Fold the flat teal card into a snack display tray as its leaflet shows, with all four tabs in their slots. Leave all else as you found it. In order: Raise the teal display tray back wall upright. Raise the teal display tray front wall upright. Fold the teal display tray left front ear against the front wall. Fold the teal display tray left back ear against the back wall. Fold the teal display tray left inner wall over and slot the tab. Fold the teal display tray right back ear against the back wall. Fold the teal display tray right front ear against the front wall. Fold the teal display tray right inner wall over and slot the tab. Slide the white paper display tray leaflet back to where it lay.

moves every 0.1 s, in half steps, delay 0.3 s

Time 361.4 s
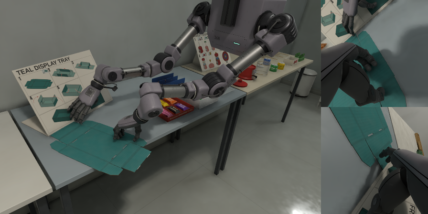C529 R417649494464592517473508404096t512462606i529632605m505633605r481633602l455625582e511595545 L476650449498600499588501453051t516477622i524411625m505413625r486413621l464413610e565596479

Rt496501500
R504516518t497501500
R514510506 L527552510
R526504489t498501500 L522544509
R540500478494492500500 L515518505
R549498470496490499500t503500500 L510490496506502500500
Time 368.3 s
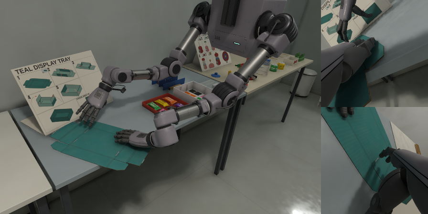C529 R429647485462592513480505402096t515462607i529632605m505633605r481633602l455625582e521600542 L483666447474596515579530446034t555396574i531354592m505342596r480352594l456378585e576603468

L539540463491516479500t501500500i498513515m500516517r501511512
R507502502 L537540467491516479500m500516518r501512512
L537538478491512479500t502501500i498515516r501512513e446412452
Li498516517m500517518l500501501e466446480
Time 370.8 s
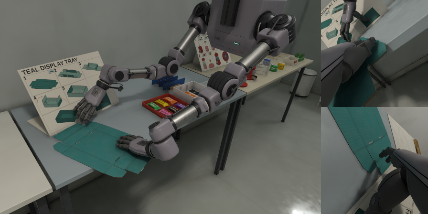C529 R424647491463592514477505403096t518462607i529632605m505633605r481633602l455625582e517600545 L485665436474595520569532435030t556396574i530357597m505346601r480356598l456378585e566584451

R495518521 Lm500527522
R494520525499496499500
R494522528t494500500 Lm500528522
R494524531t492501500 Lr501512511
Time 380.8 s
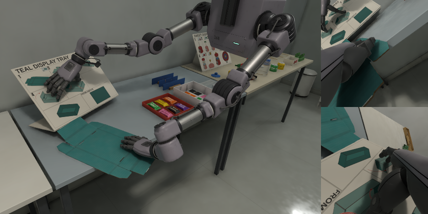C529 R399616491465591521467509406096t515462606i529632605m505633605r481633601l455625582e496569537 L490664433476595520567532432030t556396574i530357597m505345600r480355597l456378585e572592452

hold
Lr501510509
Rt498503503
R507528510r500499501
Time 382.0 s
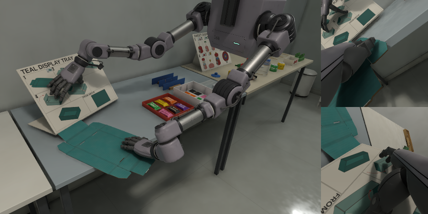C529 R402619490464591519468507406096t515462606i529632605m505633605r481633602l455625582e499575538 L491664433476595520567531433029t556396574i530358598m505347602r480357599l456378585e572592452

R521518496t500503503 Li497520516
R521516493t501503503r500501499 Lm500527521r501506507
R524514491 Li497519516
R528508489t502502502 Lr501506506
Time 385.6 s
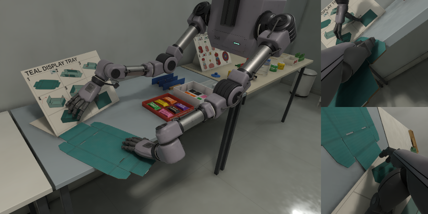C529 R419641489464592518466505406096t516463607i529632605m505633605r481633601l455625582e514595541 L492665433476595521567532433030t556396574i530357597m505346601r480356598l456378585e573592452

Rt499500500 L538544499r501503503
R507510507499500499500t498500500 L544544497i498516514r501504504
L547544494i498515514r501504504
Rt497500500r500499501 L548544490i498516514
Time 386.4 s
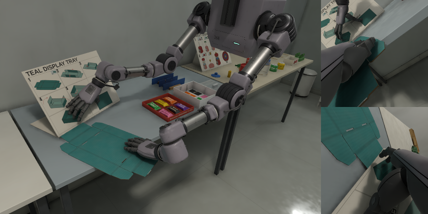C529 R420643488465592519465506407096t518462606i529632605m505633605r481635600l455625581e515595540 L496665431477595520568530433031t556396574i530356596m505345600r480354596l456378585e578597453

Rr500496503
Rt493501500r500495503
Rt492501500r501495504
Li497519517
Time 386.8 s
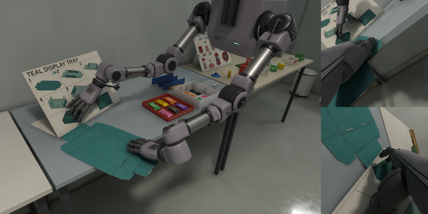C529 R420643488465592518465505406096t518462606i529632605m505633605r481635600l455625581e515595540 L498665430477595520568530433031t556396574i530356595m505345600r480354596l456378585e579598453

Rt492501500r501495504 L531542498
Rt491501500r501494504 Lr501506506
Rr501494505 Li497520517
Rr501493505 Li497520518r501507507
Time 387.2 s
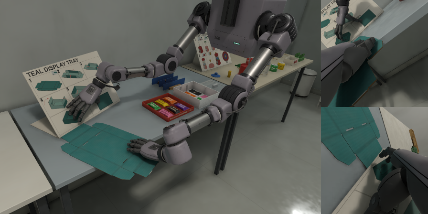C529 R420643488465592518465505406096t517462606i529632605m505633605r481635600l455625581e515596540 L498665430477595520568530433031t556396574i530356595m505345600r480354596l456378585e579598453

Rt491501500
hold
Rt491501500 Li497521518r501507507
Rt500500499r500501499 L531540498r501507507
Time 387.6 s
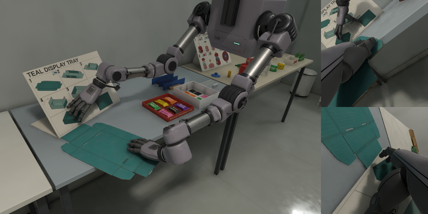C529 R420643488464592518465505406096t516462606i529632604m505633605r481634601l455625581e515596541 L498665430477595520568530433031t556396574i530356596m505345600r480355597l456378585e579598453

Rt502499500r500504497 L530524496m500529523r501507507
Rt505499500 L530502496r501507508
Rt505499500r500503498 L531490495489498488500r501504505
Rt504499500 L531482492493494498500i498517513
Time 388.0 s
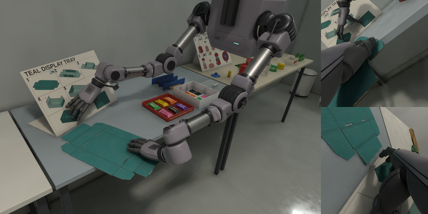C529 R419643490465592518465505406096t509463607i529632605m505633605r481630603l455625582e514595541 L498664430477595520568530433028t556396574i530359599m505348603r480357599l456378585e580599453

L533488488496492510500m500516511r500495495
L530494485498492521500i499505503m500509506r499494494
L529496484502490528500i500499500m500502501
L527494485504488530500i501487491m500493495r500498498
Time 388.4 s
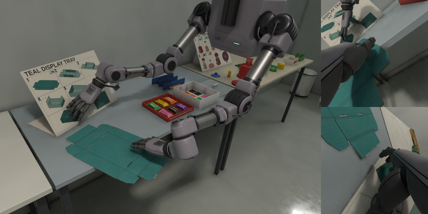C529 R420644490465592518465505406096t515463607i529632605m505633605r481633602l455625582e514595541 L503659428473595517569532435010t556396574i528376614m505366619r480360603l456378585e589606455

L527494485505488531500i502485488m500480485r500499499
L526494484506490533500i501487489m500480484r500499498
L523496483506490535500i501492493m500487488r500499498
L526498484506488535500i501495494m500495494
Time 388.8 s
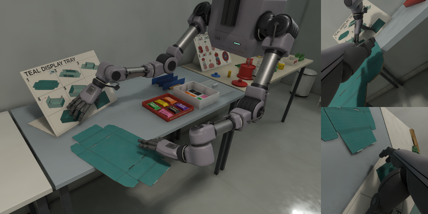C529 R420644490465592518465505406096t515463608i529632605m505633605r481633602l455625582e514595541 L508657425451586517565549442018t556396574i529366607m505360615r480355598l456378585e604611454

L527498485506488533500r500499498
L524496485506490533500i500498497r500498497
L523496483508490534500i500497497
L523496486508490534500r500497497
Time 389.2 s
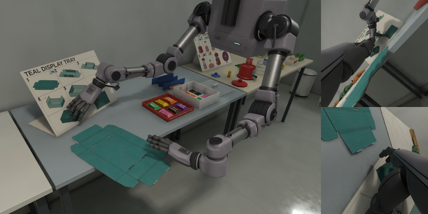C529 R420644490465592518465505406096t515463608i529632605m505633605r481633602l455625582e514595541 L513655421430570516555567450028t555396574i530359600m505347602r480357600l456378585e615612451

L523498486506490533500i500497497
L523498486506490533500i500498497r500497497
L513496490504492521500r500498497
hold
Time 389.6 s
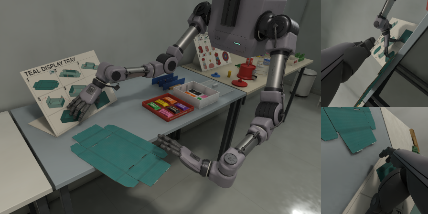C529 R420644490465592518465505406096t515463608i529632605m505633605r481633602l455625582e514595541 L518654418414549513540581457030t555396574i530356597m505347602r480355598l456378585e618611448

Li500499498
Li500499498r500499498
Lr500499498
Lr500498497
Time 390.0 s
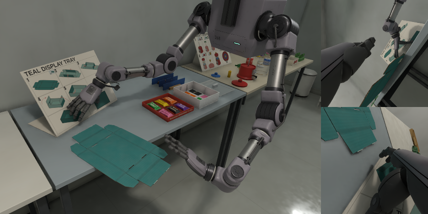C529 R420644490465592518465505406096t515463608i529632605m505633605r481633602l455625582e514595541 L519653417409541510534585460029t555396574i530358599m505347602r480356599l456378585e618610447

Lr500498497
L499498501
hold
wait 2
Lt502501501i500501501r500499499l500499498
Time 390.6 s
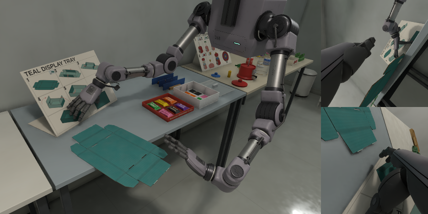C529 R420644490465592518465505406096t515463608i529632605m505633605r481633602l455625582e514595541 L519652417409541510534585460028t555396574i530359600m505347602r480358601l456378585e618610447

Lt517516510i499509509m500505506r500500499
Lt522544528i498519516m500520516r501510508l500501501
Lt503572543i497527519m500529519r502518514l502507508
Lt461588540i498520512m500537515r503528515l503511511
Lt442573522i498515508m500527508r502522509l503513511
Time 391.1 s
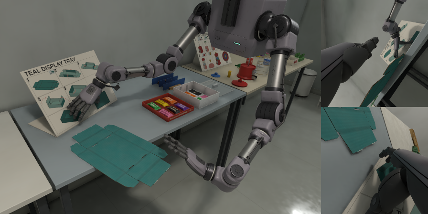C529 R420644490465592518465505406096t515463608i529632605m505633605r481633602l455625582e514595541 L519652417409541510534585460036t572413585i529369610m505354610r481363606l456379587e618610447

Lt458542505m500515503
Lt482520497r500504500l501506504
Lt490507498l501505503
R497498491500504500500 L509498495t493495500i500502501m500504500r500504500l501505503
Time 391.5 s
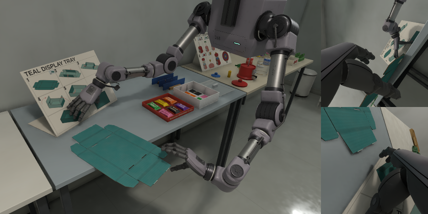C529 R420644490465592518465505406096t515463608i529632605m505633605r481633602l455625582e514595541 L519652417409541510534585460096t525505625i526393624m505392625r484392622l459393600e618610447

R491496473500510500500 L523492483t495490501i500505501m500507500r501507500l501506504
R485494464500514500500 L536486474t499487501i499508501m500510500r501509500l502507504
R481494474500514500500 L536478471500498500500t500490501i499509500m500510500r501510500l502507503
R479496493500512500500 L533470474501496499500t500494500i499509499m500510500r501510500l502507503
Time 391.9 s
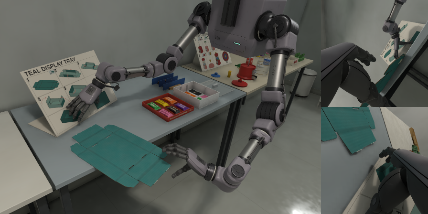C529 R419644488466592519462505408096t515463608i529632605m505633605r481633602l455625582e513593539 L521652416409541510534585460094t515507624i526398626m505397625r484397622l461399604e620610446

R480498508500510500500 L527462476504494496500i500503499m500505500r500505500l500502501
R480500517501508501500 L519454479506492494500t500503498i500503500m500504500r500503500l500502501
R481500518501506501500r500499501 L507442482506488494500t500501499l501503501
R480500519500506500500 L496438487507486493500t500498500m500501500
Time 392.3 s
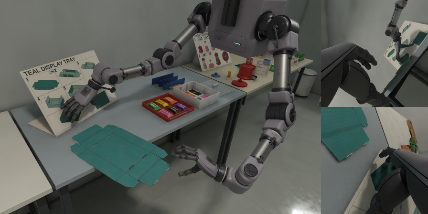C529 R415643485468592522454505412096t515463608i529632605m505633605r481634601l455625582e509586535 L528646409410542508536585462072t515496625i525409625m505409625r485409622l462408608e630609444

R480500519500508500500 L487440493510486493500t500492500i500504500m500501500r500501500
R481502518500508500500 L477446494510484490500t500499500i500500499m500500499
R481500518500508500500r500498502 L466458497510482490500i500499500m500499500
R496498510500506500500 L458474502510482490500m500499500
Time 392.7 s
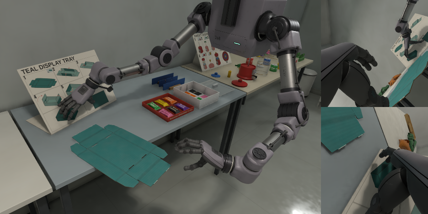C529 R411643489469592524449506414096t515463608i529632605m505633605r481634601l455625582e506583536 L528633406412547503544585471068t515494624i524412626m505411625r485410622l463411609e640608444

R524496493 L448484506510482490500
R549496473496502496500r500499500 L443492507510480490500
R557498461489506488500r500500499 L442498506512480489500
R547498460483508483500r500501499 L439502509512482489500
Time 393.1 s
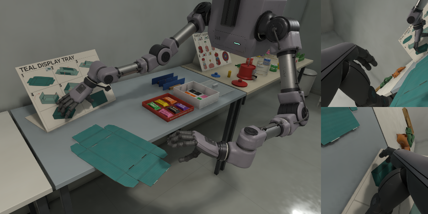C529 R411642490470592525446505416096t515463608i529632605m505633605r481632603l455625582e507585537 L519627406416554496554582483070t515495624i524411625m505410625r485411622l463411609e638611448

R536500462479510478500t500499499 L435504510509482489500
R530504462478512477500 L436506509509480489500
R530506462476512476500 L436508509510480487500
R532506464476510476500 L439508509510482487500
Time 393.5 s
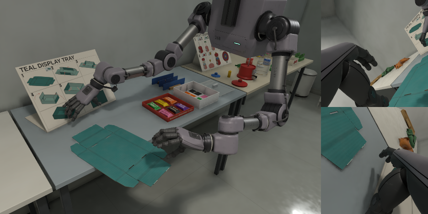C529 R422642482482597516442502419096t515463607i529632605m505633605r481633602l455625582e512589535 L507627407422561489562579498070t515495624i524411626m505410625r485411622l463411609e623617460

R530504465476510476500 L436506509510482487500
R525504471481508480500 L447506509507484490500
R512502486 L474504505
R504500496497502497500 L496504501500498497500
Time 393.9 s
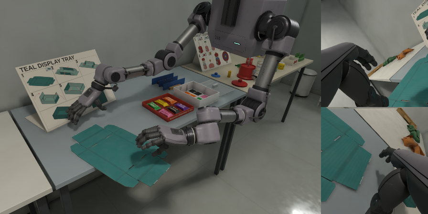C529 R429644473501600499435500424096t515463607i529632605m505633605r481633602l455625582e512588534 L493629409429569484568573513070t515495624i524411626m505410625r485411622l463411609e605617471

hold
hold
hold
R499500501 L500500500
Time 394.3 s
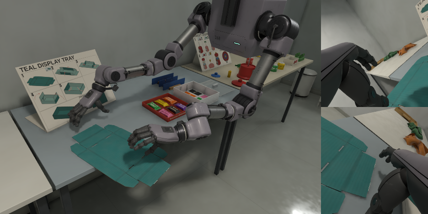C529 R431644471505600495434499425096t515463607i529632605m505633605r481633602l455625582e512588534 L490629409432571483569571517070t515495624i524411626m505410625r485411622l463411609e600617473

R497498500
R494496500
R492496500
R493498501
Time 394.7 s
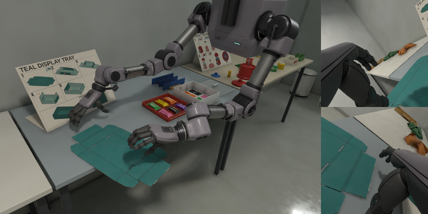C529 R431644471505600495434499425096t515463607i529632605m505633605r481633602l455625582e512588534 L490629409432571483569571517070t515495624i524411626m505410625r485411622l463411609e600617473

R499500501
hold
hold
B500501501
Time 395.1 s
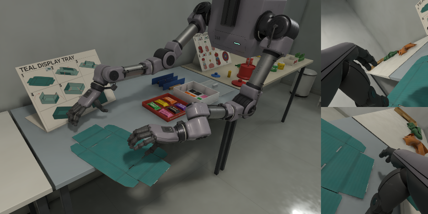C529 R430643471505600495434499425096t515463607i529632605m505633605r481633602l455625582e511586534 L490629409432571483569571517070t515495624i524411626m505410625r485411622l463411609e600617473

B500503510
B499506525
B498508538
B498509540
B499506528
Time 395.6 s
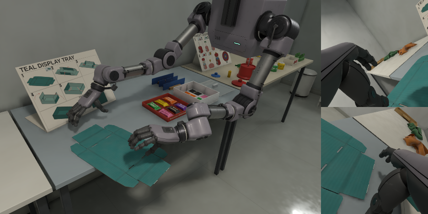C529 R431643467505600495435499424096t515463607i529632605m505633605r481633602l455625582e512587530 L493629407432571481568571518070t515495624i524411626m505410625r485411622l463411609e603617472

hold
hold
hold
hold
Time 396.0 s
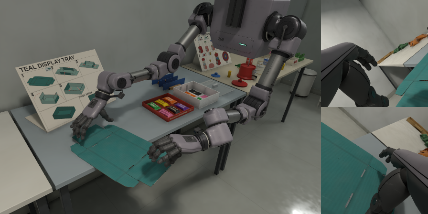C529 R443643448506600495443499418096t515463607i529632605m505633605r481633602l455625582e515587520 L510629393434571475566571525070t515495624i524411626m505410625r485411622l463411609e612617471

hold
hold
hold
hold
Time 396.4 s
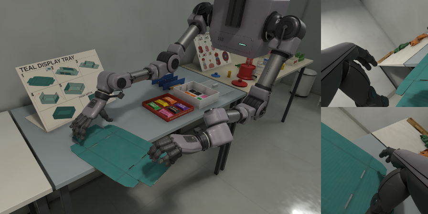C529 R442643449506600495443499418096t515463607i529632605m505633605r481633602l455625582e515587521 L509629394434571475566571524070t515495624i524411626m505410625r485411622l463411609e611617471

hold
R501524499
R501546499
R500550500
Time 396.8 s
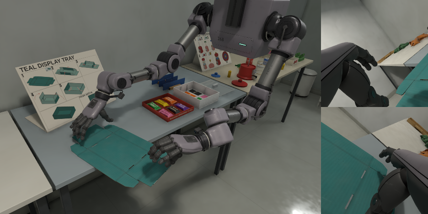C529 R442643449506600495443499418096t515463607i529632605m505633605r481633602l455625582e515587521 L508629395434571475566571524070t515495624i524411626m505410625r485411622l463411609e611617471

R499542499
R499534499
R500522500
R501514501
